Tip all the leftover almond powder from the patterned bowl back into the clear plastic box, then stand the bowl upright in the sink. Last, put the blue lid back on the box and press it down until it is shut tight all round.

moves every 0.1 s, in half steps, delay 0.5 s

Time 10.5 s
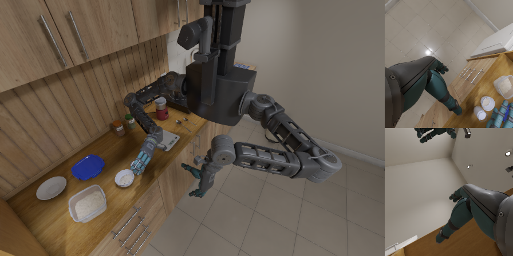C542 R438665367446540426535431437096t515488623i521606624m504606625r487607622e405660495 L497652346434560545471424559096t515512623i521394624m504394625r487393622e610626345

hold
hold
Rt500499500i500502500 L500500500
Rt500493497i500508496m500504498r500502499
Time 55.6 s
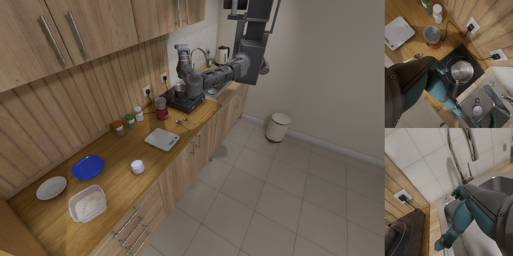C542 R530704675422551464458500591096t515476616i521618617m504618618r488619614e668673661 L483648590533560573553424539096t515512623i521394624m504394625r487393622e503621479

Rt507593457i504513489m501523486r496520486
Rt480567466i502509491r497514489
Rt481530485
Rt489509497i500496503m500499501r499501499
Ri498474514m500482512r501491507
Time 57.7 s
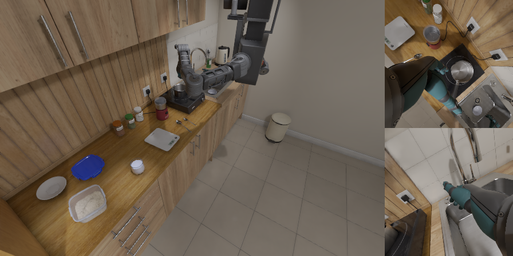C542 R528702675422551464456496590000t565595580i523581605m505584611r487578606e667673661 L483648590533560573553424539096t515512623i521394624m504394625r487393622e503621479

R447434456546472528500
R447430451552470531500
R450428445556470532500
R456426437560470537500
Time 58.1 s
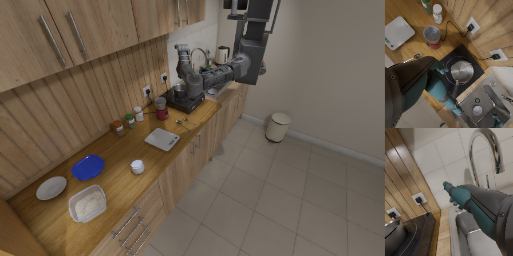C542 R520694670421549463446475580000t565595580i523581605m505584611r487578606e662676665 L483648590533560573553424539096t515512623i521394624m504394625r487393622e503621479

R462428431566468540500
R468432429568468542500
R475436427571468545500
R482446423574468545500
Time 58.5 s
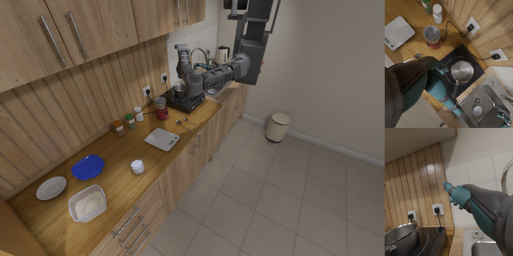C542 R508680661419545462441439553000t565595580i523581605m505584611r487578606e651679672 L483648590533560573553424539096t515512623i521394624m504394625r487393622e503621479

R489456425577468548500
R496466432578468550500
R501478438578468550500
R502490448580468551500e437462544
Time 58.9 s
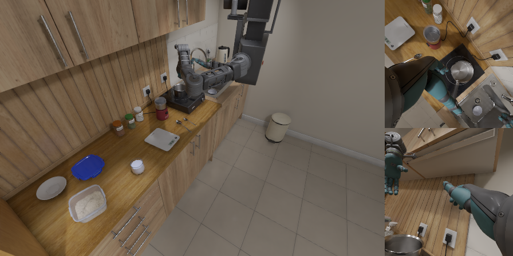C542 R500664646415539464457410502000t565595580i523581605m505584611r487578606e637680680 L483648590532560573553424539096t515512623i521394624m504394625r487393622e503621479

R505500459578466553500e438456543
R505510473577466548500e444452540
R503518486575468547500e448448536
R503522500575468544500e453446534
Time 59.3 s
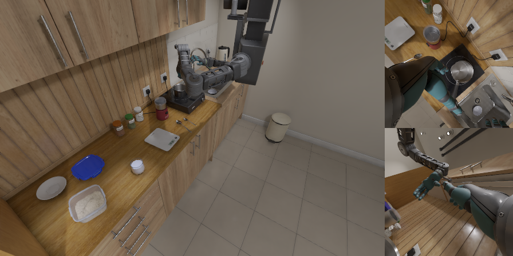C542 R497653630412528462497417444000t565595580i523581605m505584611r487578606e622676689 L483648590532560573553424539096t515512623i521394624m504394625r487393622e503621479

R503526514573466541500e458444532
R499526528570468535500e464444529
R496524540566470531500e468444525
R496522548565470527500e473444523
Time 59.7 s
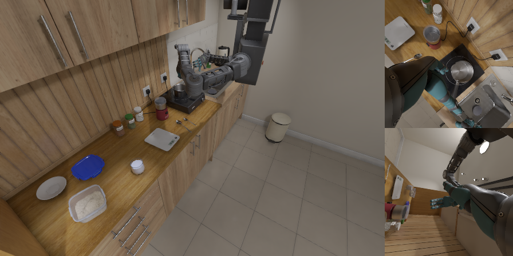C542 R498653620413518454539469413000t565595580i523581605m505584611r487578606e609667698 L483648590532560573553424539096t515512623i521394624m504394625r487393622e503621479

R495518555560472522500e478448521
R495514561556474518500e484452518
R494510564552476517500e487452515
R494504564548480512500e491456514
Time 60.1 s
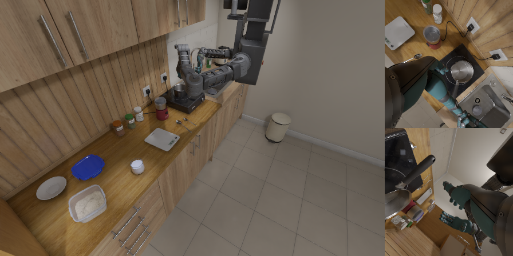C542 R498658622420519443560532426000t565595580i523581605m505584611r487578606e600655704 L483648590532560573553424539096t515512623i521394624m504394625r487393622e503621479

R496500562542484509500e495460513
R497496558537486506500e494466508
R499494551531488503500e496470507
R498494544527490502500e497478506
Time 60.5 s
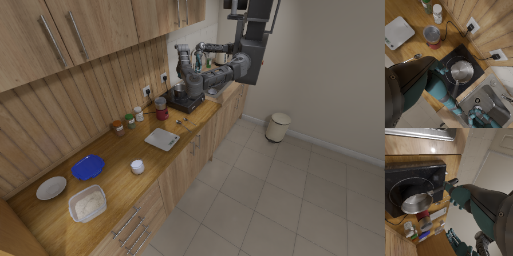C542 R498662634428532438562569464000t565595580i523581605m505584611r487578606e595644709 L483648590533560573553424539096t515512623i521394624m504394625r487393622e503621479

R499496537521492502500e498482504
R499496525516494502500e501486504
R500496517510498502500
hold
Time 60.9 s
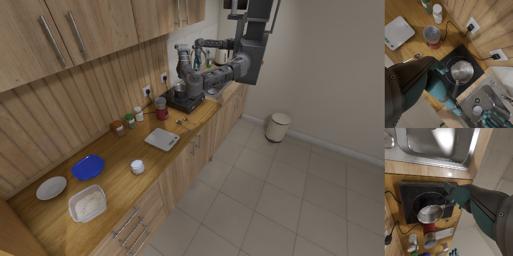C542 R497663648433546441558581497000t565595580i523581605m505584611r487578606e594635711 L483648590533560573553424539096t515512623i521394624m504394625r487393622e503621479

R501500501501500499500
hold
hold
hold
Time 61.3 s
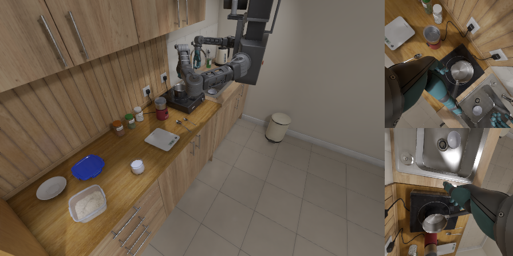C542 R497662656436554445556581514000t565595580i523581605m505584611r487578606e593630712 L483648590533560573553424539096t515512623i521394624m504394625r487393622e503621479

Lt517491502i501493497m500497500
Lt548461497i502480490m500484497r499493498
Lt559431479i504471482m500471491r498479491
Lt538412459i505469476m500462482r496474486
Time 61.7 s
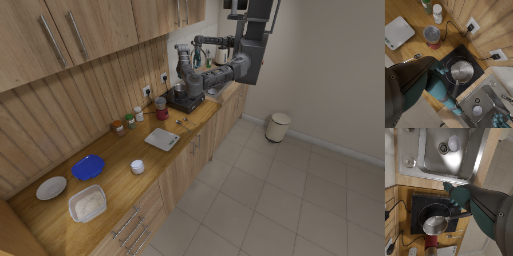C542 R497662657436555446557581516000t565595580i523581605m505584611r487578606e593630712 L483648590533560573553424539096t515512623i521394624m504394625r487393622e503621479

Lt499421455m500470481r496473481
Lt482450469
Lt484477485i500497497m501496496r499494495
Lt491491494i499507506m501503503r500501501
Lt498499501i498529514m501521513r501512509
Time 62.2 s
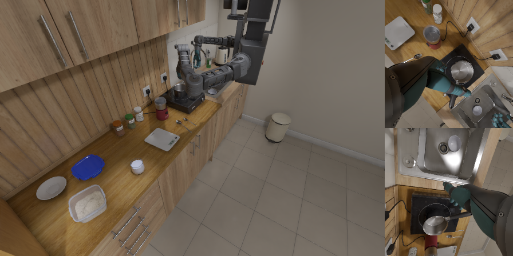C542 R497662657436555446557581516000t565595580i523581605m505584611r487578606e593630712 L483648590533560573553424539086t561478621i523377616m504378622r487385619e503621479

Lt501503504i497550509m500546514r502533513
Li498549497m500557504r503550506
Lt501503502i499530491m500543494r503547495
Lt502502501r502527493
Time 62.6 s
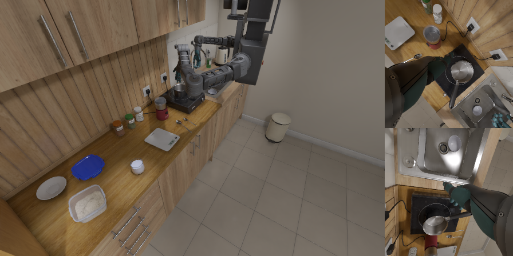C542 R497662657436555446557581516000t565595580i523581605m505584611r487578606e593630712 L483648590533560573553424539032t562400576i526359600m504348604r483359601e503621479

Lt503503502i500503498m500507496
Lr500504498
Lr500502498
Lt501501500 B501503500
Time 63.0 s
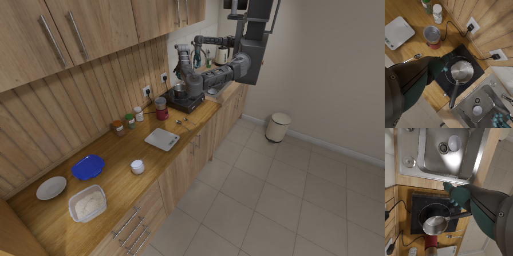C542 R497662657436555446557581516000t565595580i523581605m505584611r487578606e593630712 L483648590533560573553424539000t561400578i523408611m505394619r485393615e503621479

B502507501
B502513502
B503518503
R500500497 B505524503
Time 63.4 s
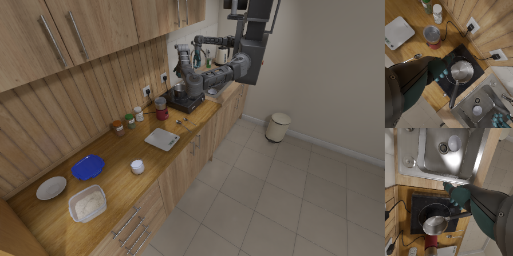C542 R497662657436555446557581516000t565595580i523581605m505584611r487578606e593630712 L483648590533560573553424539000t564404580i523419605m505415612r487421607e503621479

B506529504
B506533504
B507538505
B509542505
